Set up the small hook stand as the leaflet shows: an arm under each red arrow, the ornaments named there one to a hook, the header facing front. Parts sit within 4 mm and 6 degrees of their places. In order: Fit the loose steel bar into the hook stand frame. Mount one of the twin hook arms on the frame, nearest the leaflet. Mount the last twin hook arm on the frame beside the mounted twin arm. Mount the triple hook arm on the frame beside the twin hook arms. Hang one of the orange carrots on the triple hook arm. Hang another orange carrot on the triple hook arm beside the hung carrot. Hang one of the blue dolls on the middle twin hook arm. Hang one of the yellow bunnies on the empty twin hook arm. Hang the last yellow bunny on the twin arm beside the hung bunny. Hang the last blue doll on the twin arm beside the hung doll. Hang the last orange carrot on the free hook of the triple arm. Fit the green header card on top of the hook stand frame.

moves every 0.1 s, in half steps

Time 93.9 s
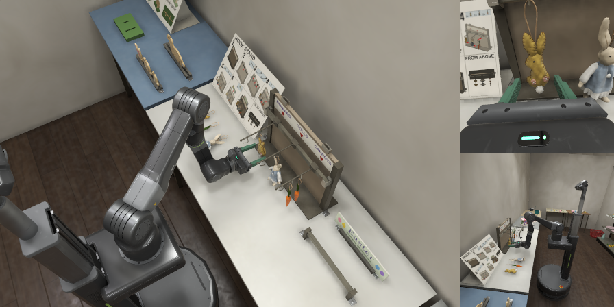C556 R517845480586513549549500413070e455744461

hold
R469498480
R439498464498498502500
R421500460492494505500
R417502466489490509500
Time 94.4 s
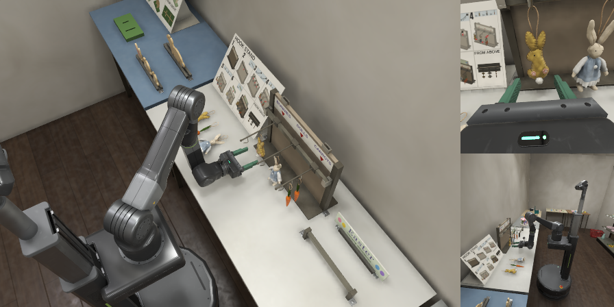C556 R506845475585516550551499414070e450744464

R427502485485484515500
R440504508485478521500
R452504525488476527500
R458502535488476529500
R459502541490476531500
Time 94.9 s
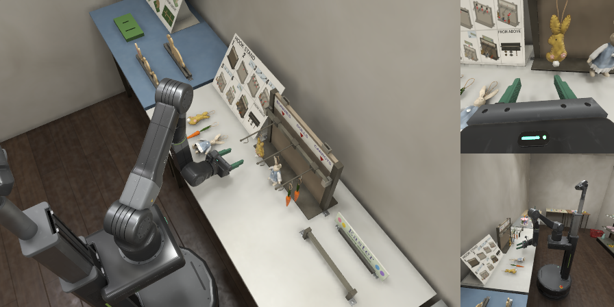C556 R490846478569539562567501425070e442732462

R459502545492478533500
R457502545492480533500
R455500547492484533500
R453500549490486535500
R452500552489488537500
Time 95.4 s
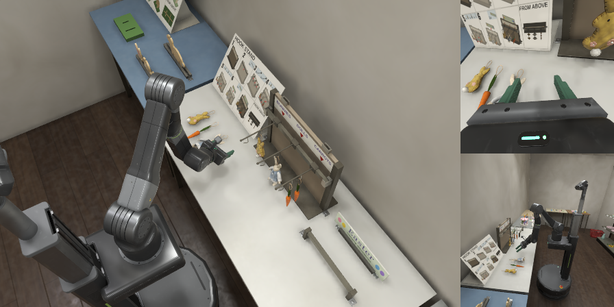C556 R478847491542561567575518437070e438719455

R452500552486492535500
R448500556482496533500
R444498558478500532500
R444498560474502530500
R442498560472504526500
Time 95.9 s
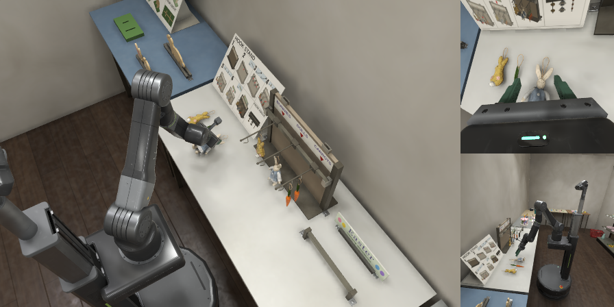C556 R465847506520580557570529435070e429713452

R444498560469506522500
R440498560469508518500
R438498563467510518500
R440498562467510516500
R442498560467512514500
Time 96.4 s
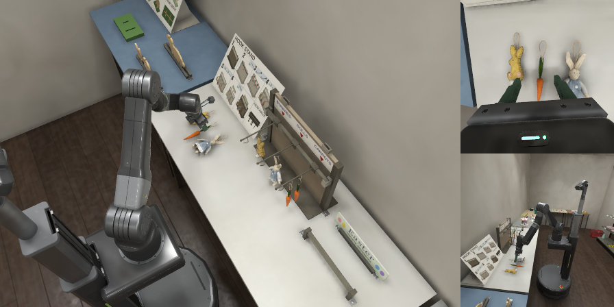C556 R449847525506596527559519421070e420717458

R444496560467512510500
R448494558469512508500
R459496543474510506500
R472496526482506503500
R485496513492504501500
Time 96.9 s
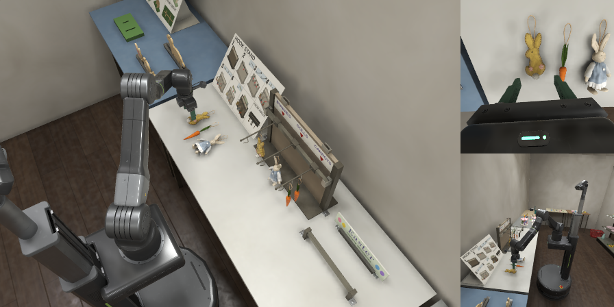C556 R437847539501600501550501413070e413731468

R492496507498502500500
R496498500
hold
R500500498500500500500
R500498498
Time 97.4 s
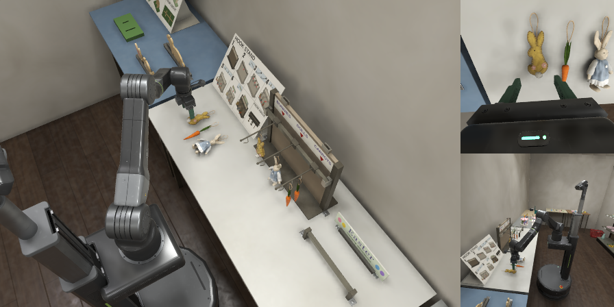C556 R436846540500600500549500413070e413732469

hold
hold
R504522500495500510500
R508546501489502519500
R510562501491502517500
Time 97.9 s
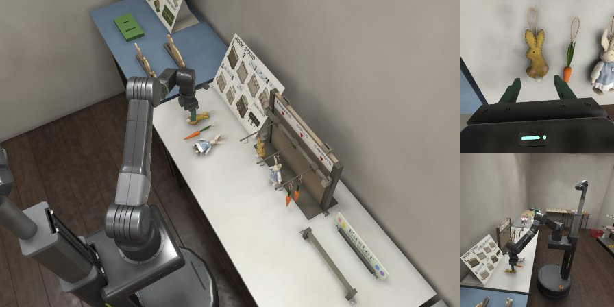C556 R437853541492600495548500412070e416738472

R508562501495500512497
R504554500
R502542500
R500522498500502500497
R500508498
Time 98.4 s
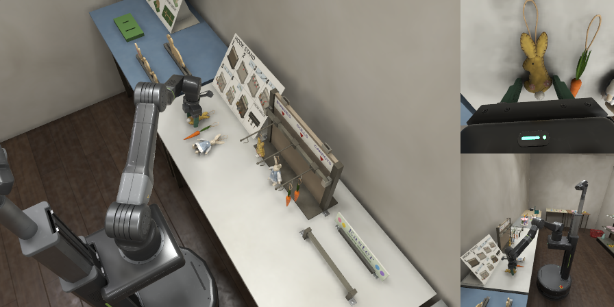C556 R438865541488599493548500412064e419749476

R500500498500500500497
hold
R500498498500500500497
hold
R500498498502500500497
